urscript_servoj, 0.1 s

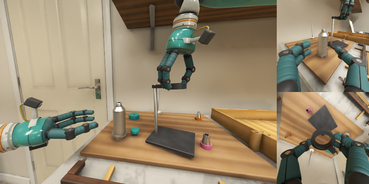R joints 99 66 -66 104 98 -93 -44, 480 -184 209, 13 3 -99, -26 96 -1, 55, tips 0 -36 145, 12 36 147, -12 35 147. L joints 64 66 -83 100 -138 -34 -62, 502 80 98, 36 -93 1, -93 -36 1, 64, tips 0 41 146, 12 -40 146, -12 -40 146. Torso joints 473. Base. Head -10 8. Camera 199 -16 225, 98 -17 -14, -17 -99 0
servoj([1.7241, 1.1455, -1.1503, 1.8132, 1.7022, -1.6201, -0.7727]) # right
rq_move(145) # right
set_thumb([0.000, -0.036, 0.145]) # right
set_index([0.012, 0.036, 0.147]) # right
set_middle([-0.012, 0.035, 0.147]) # right
servoj([1.1171, 1.1555, -1.4401, 1.7419, -2.4052, -0.5881, -1.0875]) # left
rq_move(125) # left
set_thumb([0.000, 0.041, 0.146]) # left
set_index([0.012, -0.040, 0.146]) # left
set_middle([-0.012, -0.040, 0.146]) # left
set_torso([0.473])
set_base([0.000, 0.000, 0.0000])
set_head([-0.1733, 0.1399])

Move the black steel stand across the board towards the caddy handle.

servoj([1.7139, 1.1583, -1.1460, 1.8317, 1.7054, -1.6158, -0.7688]) # right
rq_move(175) # right
set_thumb([0.000, -0.006, 0.135]) # right
set_index([0.012, 0.009, 0.140]) # right
set_middle([-0.012, 0.008, 0.139]) # right
servoj([1.1146, 1.1540, -1.4413, 1.7396, -2.4053, -0.5899, -1.0879]) # left
rq_move(126) # left
set_torso([0.474])
set_head([-0.1722, 0.1394])
